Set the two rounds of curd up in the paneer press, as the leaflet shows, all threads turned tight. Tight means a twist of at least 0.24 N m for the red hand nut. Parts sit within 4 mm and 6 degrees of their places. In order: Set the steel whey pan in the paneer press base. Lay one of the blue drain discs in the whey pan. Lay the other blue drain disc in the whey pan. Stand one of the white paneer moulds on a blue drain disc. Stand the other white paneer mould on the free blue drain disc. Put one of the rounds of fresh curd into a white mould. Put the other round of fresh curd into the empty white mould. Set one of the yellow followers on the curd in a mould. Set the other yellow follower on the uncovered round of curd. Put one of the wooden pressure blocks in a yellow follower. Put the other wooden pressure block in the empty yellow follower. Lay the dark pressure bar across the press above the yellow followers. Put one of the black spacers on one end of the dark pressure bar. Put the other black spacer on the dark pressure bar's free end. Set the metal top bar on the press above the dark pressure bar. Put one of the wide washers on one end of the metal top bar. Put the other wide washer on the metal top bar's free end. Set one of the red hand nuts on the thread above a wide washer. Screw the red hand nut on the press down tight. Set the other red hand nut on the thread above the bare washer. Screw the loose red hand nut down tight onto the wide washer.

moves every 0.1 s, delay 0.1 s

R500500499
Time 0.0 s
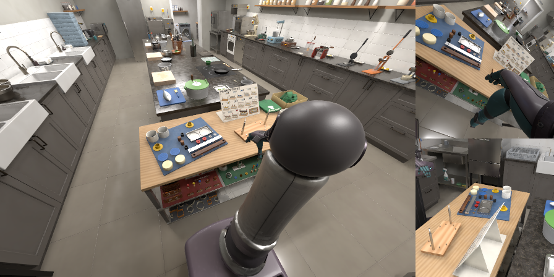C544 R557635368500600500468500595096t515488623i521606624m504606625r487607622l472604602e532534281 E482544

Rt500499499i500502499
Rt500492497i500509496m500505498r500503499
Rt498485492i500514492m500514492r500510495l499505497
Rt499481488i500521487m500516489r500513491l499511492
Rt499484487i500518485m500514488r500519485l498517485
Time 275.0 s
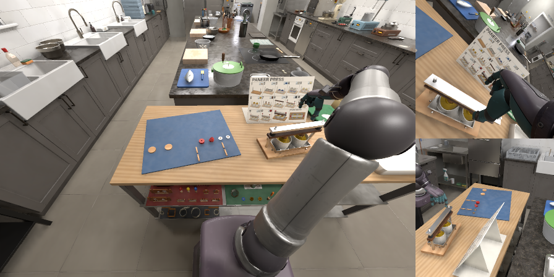C548 R613599381503600502481499598049t515503624i515590625m506544574r490541566l478539560e561540288 E500548

R440509507499493501500t500510485i501490486
R437524507499493501500t501511490i501492495
R437533507499493501500t500504496i500497499
R437538507500493501500t500503499i500496500
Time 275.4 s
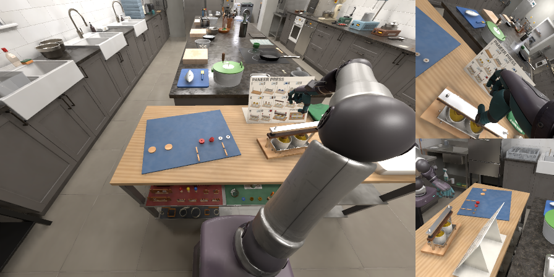C548 R596598384503600502475499597028t516517608i516575608m506544574r490541566l478539560e555537285 E500548

R438539507500493500500t500501499i500498499
R438540507500493500500t500505499i501494498m500500498r500500498l500500498
R439540507500494500500t500501500i500498500m500499500r500499500l501500500
R439541506500494501500t501505499i501495499m500500498r500500499l501500499
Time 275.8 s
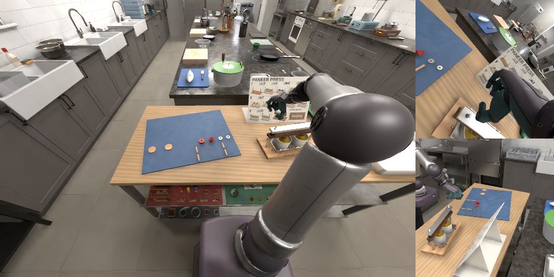C548 R577611386502600501467500594021t516521606i517570607m506544574r490541565l478539559e551536284 E500548

R439541506500494501500t501500500i500500501m500500501r500500501l500500501
R438540507500493501500i499503501
R439540507500493501500i499504501
R439540507500493501500
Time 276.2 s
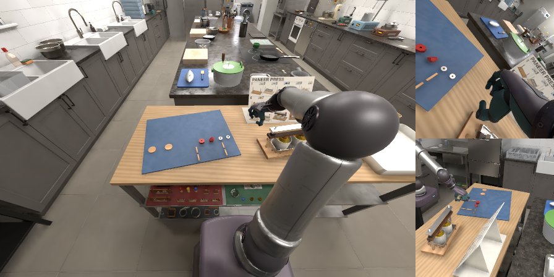C548 R557624389502600501461500592019t517523606i517569607m506543574r490540566l478539559e549536287 E500548

R439541507500494501500
R439541507500494500500
R440542507500495500500
R444543506500495500500
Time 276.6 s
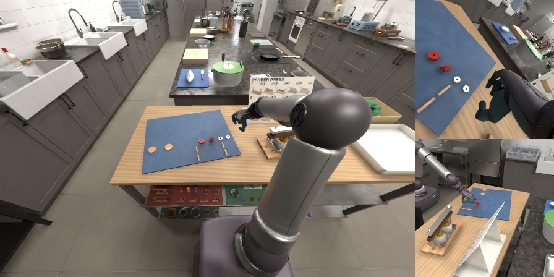C548 R538637391501600501454500589020t517522606i517571608m506543574r490540566l478539560e547539293 E500548

R450544505500496501500
R461540504500496501500
R475532502
R487522500
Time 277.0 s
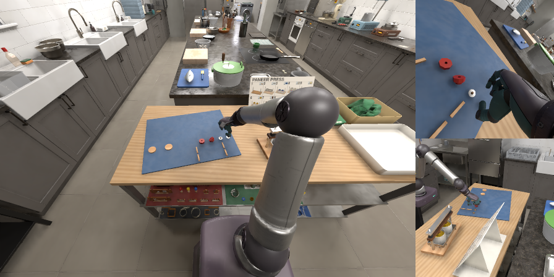C548 R523650393500600500450500587020t517522606i517571608m506543574r490540566l478539560e545544303 E500548

hold
hold
hold
hold
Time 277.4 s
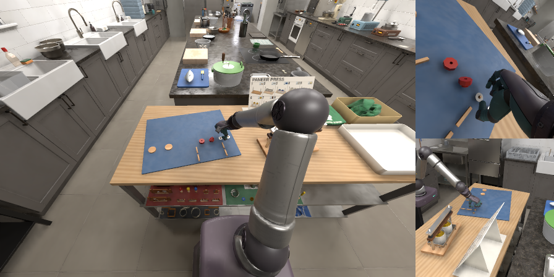C548 R518657394500600500449500586020t517522606i517571608m506543574r490540566l478539560e546546307 E500548

hold
hold
R501499500
hold
R502499500
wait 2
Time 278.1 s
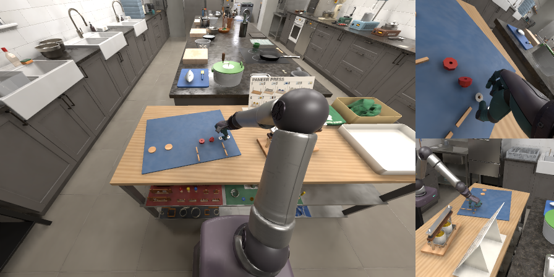C548 R518657394500600500449500586020t517522606i517571608m506543574r490540566l478539560e546546307 E500548

hold
R500506499
R501513498
R501519498
R502519498t500505500i501495500
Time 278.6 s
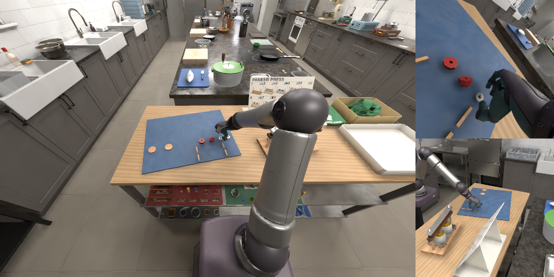C548 R518658394500600500449500586020t517522606i517571608m506543574r490540566l478539560e547547308 E500548

R501514498
R500508498500501500500i500495500
Rt500502500i500495500
R500500499500500500500i500495500
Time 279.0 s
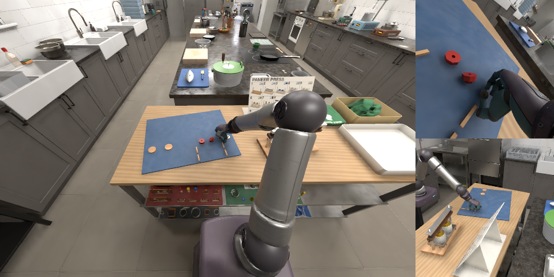C548 R518664393500600500449500586013t517527606i517567608m506543574r490540566l478539560e549549310 E500548

Rt501502500i501495500
Rt500503500i500499500
Rt500504500
Rt500501500i500499499
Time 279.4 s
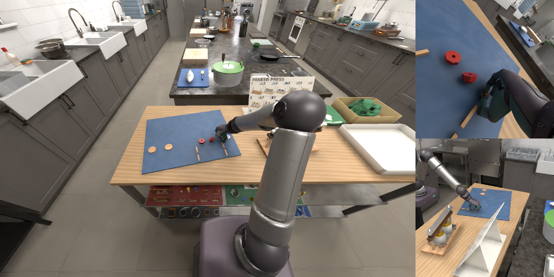C548 R518664394500600500449500586009t518529606i518563608m506543574r490540566l478539560e549550311 E500548

Rt500501499i501495498m500500499r500500499l501500499
Rt500502499i501494498m500500497r500500497l501500498
R501499499l501500497
R501497499m500500497r500500497
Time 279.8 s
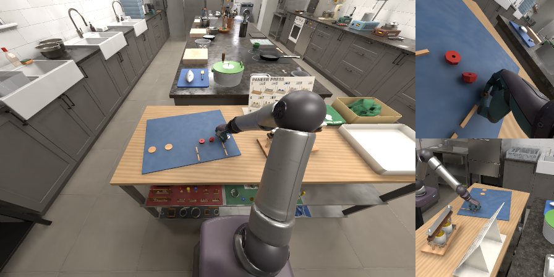C548 R518664394500600500449500586008t517530606i518562608m506543573r490540565l479539559e549550311 E500548

R501493499t501503498m500500497r500500497l500500498
R501490499m500500497r500501498l500501498
R501487499
R503483498500501500500e489491490
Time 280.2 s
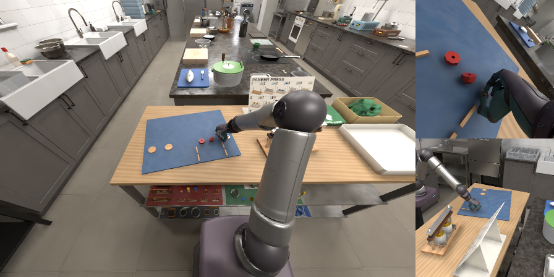C548 R518663393500600500449500586007t518531606i518562608m506543569r490540561l479539556e549549310 E500548

R507478497500502500500
R518469494500505500500
R532462491500508500500
R546458487500512500500t499502499m500501499r500501499l500500499
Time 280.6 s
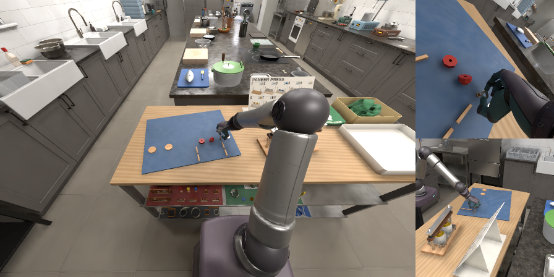C548 R520656393500600500451500587007t518531606i518562608m506543568r490541561l479540555e546545305 E500548

R555456485500514500500
R559457483500516500500
R561457483500517500500
R561457483500518500500
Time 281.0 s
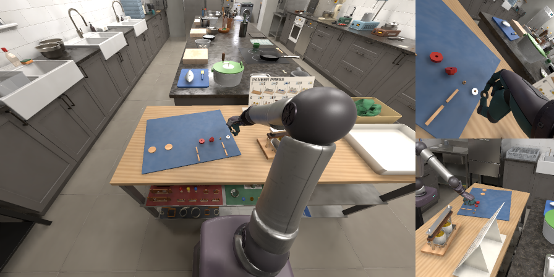C548 R533644390500600500461500592007t518531607i518562608m506544567r490542560l479540554e545539293 E500548

R561456483500518500500
R561456482500518500500
R561456482499518500500
R562457482499518500500
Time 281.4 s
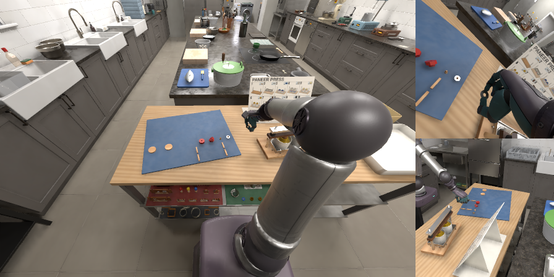C548 R555629384500600501482499598007t518531607i518562608m506544567r490542560l479540554e543535283 E500548

R561459483500517500500
R558465483500516500500
R553473485500514500500
R540487488500511499500
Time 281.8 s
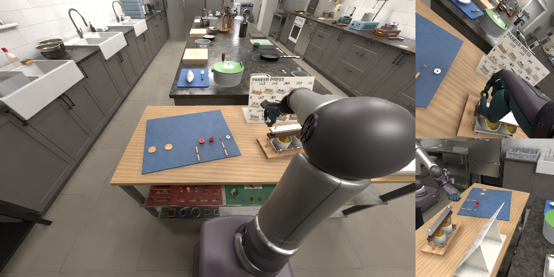C548 R572617380500600500499500600007t518531607i518562608m506544567r490542560l479540554e543533276 E500548

R526499492500507499500
R513504495
hold
hold
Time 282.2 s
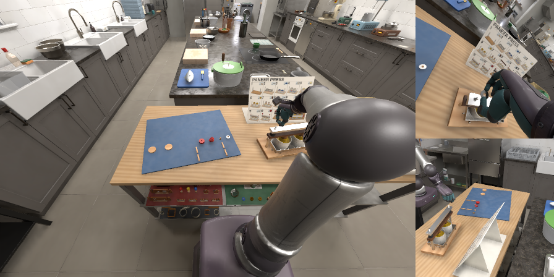C548 R584613376500600500511500599007t518531607i518562608m506544567r490542560l479540554e543533276 E500548

hold
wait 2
R499501499
R499503499
R499505499
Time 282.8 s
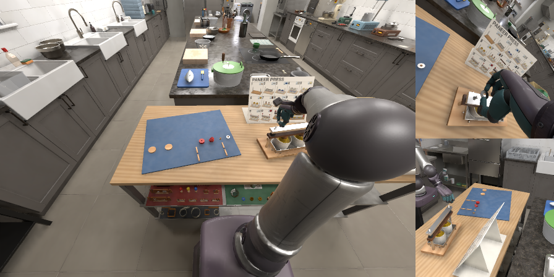C548 R585614376500600500512500599007t518531607i518562608m506544567r490542560l479540554e543533276 E500548

R499506498
R499506498
R499506498
R499506498
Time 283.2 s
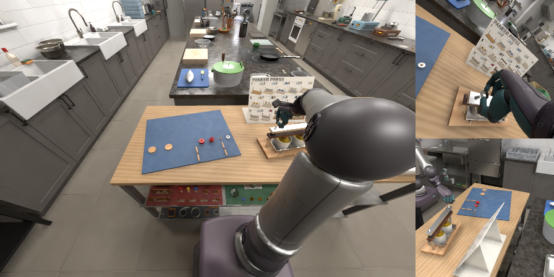C548 R585616376500600500512500599007t518531607i518562608m506544567r490542560l479540554e544533276 E500548

R499506498
R499507498
R499507499
R499507499
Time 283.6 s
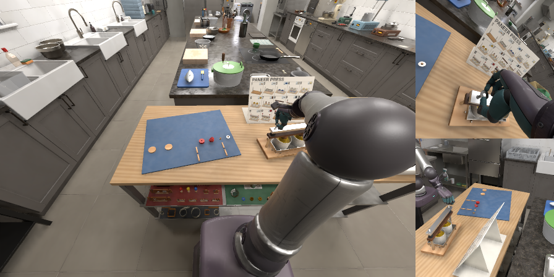C548 R584618376501600500512500599007t518531607i518562608m506544567r490542560l479540554e544533277 E500548

R499506499
R499506499
R500506499
R500507499
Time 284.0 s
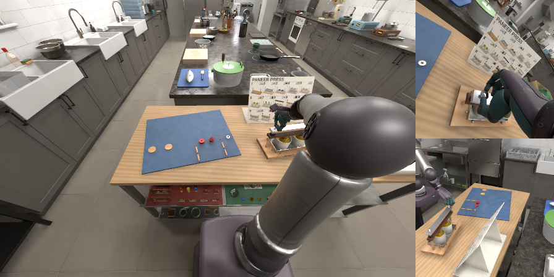C548 R584621376500600500512500599007t518531607i518562608m506544567r490542560l479540554e544533277 E500548

R500507499
R500507499
R500506499
R500506499
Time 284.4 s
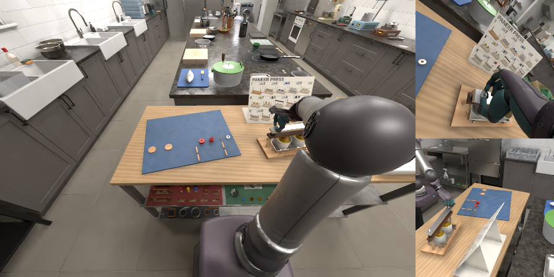C548 R584623376501600500511500599007t518531607i518562608m506544567r490542560l479540554e545534278 E500548

R500505499
hold
hold
hold
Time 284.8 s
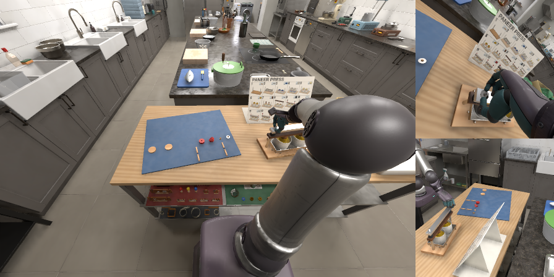C548 R584625376500600500512500599007t518531607i518562608m506544567r490542560l479540554e545534279 E500548

hold
R501500499t500501499i501498499
R501500499500501500500t499500500i500499500
Rt500498500i500502500
Rt500495501i499505500
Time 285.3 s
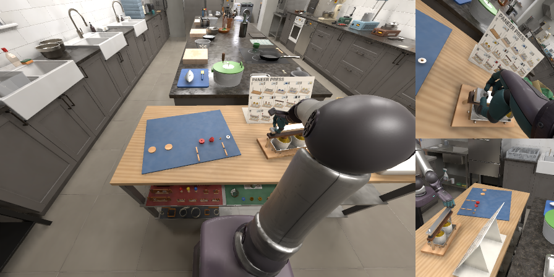C548 R584625376500600500512500599008t518531607i518562608m506544567r490542560l479540554e545534279 E500548

Rt500491500i499510499m500500502r500499502l500500501
Rt499494500m500499504r500500502l500500502
Rt499497499m500499505r500500503l500500503
Rm500500504r500500502l500500502
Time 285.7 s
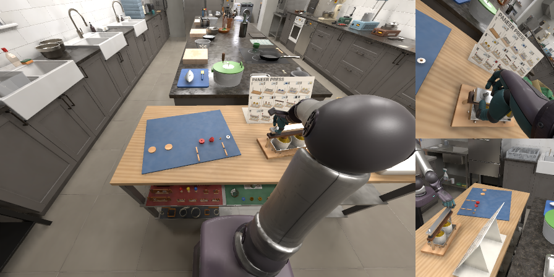C548 R584625376500600500512500599020t517523607i517571607m506544569r490541561l478540555e545534279 E500548

Rm500500503r500500502l500500502
Rr500500502
R500498499
R500494499r500499501l500499501
R498488499500499500500r500499501
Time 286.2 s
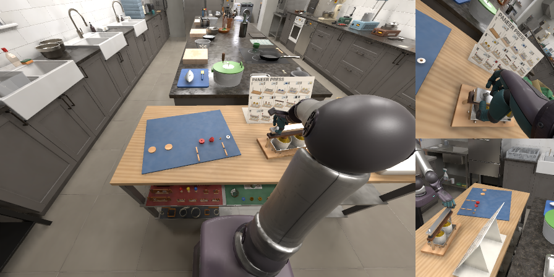C548 R584625376500600500512500599020t517522606i517572607m506543574r490541565l478540558e545534279 E500548

R491483502500497500500
R482483505500494500500l501500501
R468494511500491500500i500499500
R457508515500488500500
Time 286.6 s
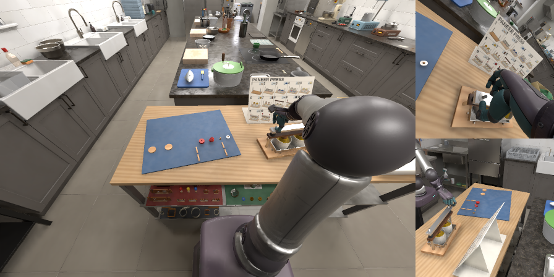C548 R582621376500600500510500600020t517522606i517572607m506543574r490540566l478539559e544533278 E500548

R449521518500486501500
R445530520500484501500
R445534520500484501500
R444536520500484500500
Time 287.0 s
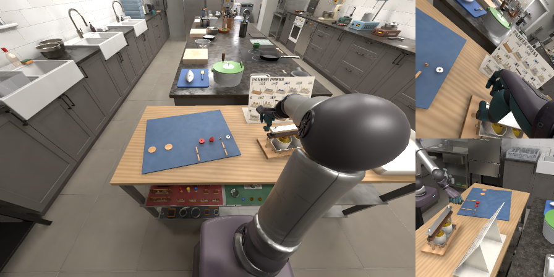C548 R567625382500600500496500600020t517522606i517571607m506543574r490540566l479539560e544534281 E500548

R444536520500484500500
R444536520501484500500
R444538520501485500500
R446539519501486501500
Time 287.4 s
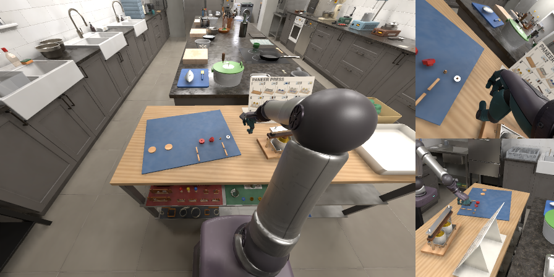C548 R549637389500600499478501597020t517522606i517571607m506543574r490540566l479539560e545537290 E500548

R451540517500487501500
R460538514500489501500
R473533509500492500500
R484525504
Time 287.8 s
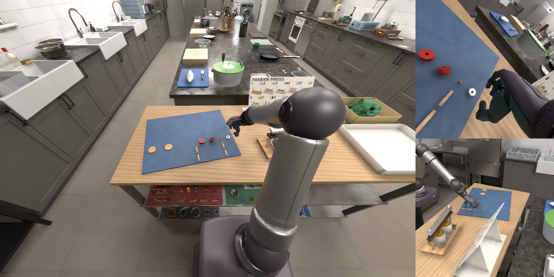C548 R533650395500600499464501593020t517522606i517571607m506543574r490540566l479539560e547543301 E500548

R493515502
R497507500
hold
hold
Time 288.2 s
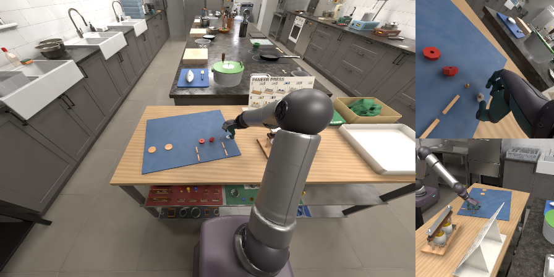C548 R529656396500600499460501592020t517522606i517571607m506543574r490540566l479539560e548546306 E500548

hold
R502502499
R503506500501500500500
R504513500
R503517501501501500500
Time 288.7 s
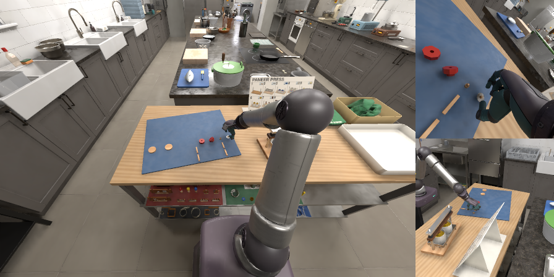C548 R530657396500600500460500592020t517522606i517571607m506543574r490540566l479539560e548547307 E500548

R502517500
R501514500t501505500i500495500e505507509
R501509499e502505506
Ri501495500e500503503
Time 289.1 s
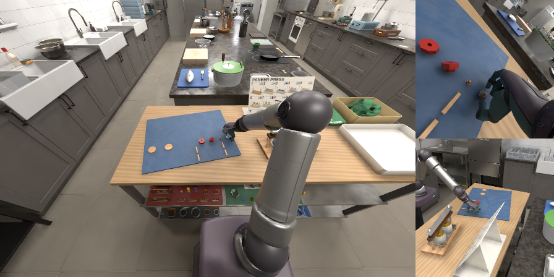C548 R530663396500600500461500592018t517523606i517570607m506543574r490540566l479539560e551549309 E500548

Rt500502500i500495500
Ri500495500
Rt500502500i500495500
Rt500503500i500501500
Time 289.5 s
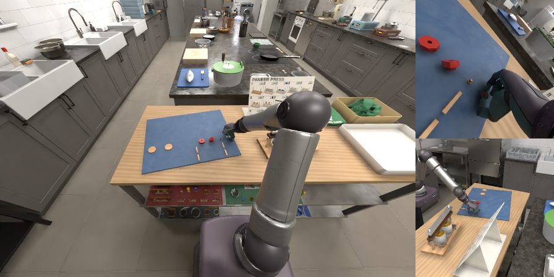C548 R530664396500600500461500592011t517528606i518563608m506543574r490540566l479539560e551550310 E500548

Rt500504500i500501500
Rt500501499i500497499
Rt500502499i501494498m500500498r500500498l500500498
Rt500501499m500500497r500500497
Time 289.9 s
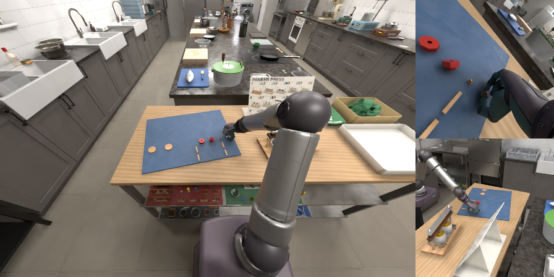C548 R530664396500600500461500592008t517530606i518564608m506543574r490540566l479539560e551549310 E500548

R500499499i501496499m500500497l500500497
R500497499m500500497r500500497
R500493499m500500497r500500497l500500498
R500490499m500500497l500501498
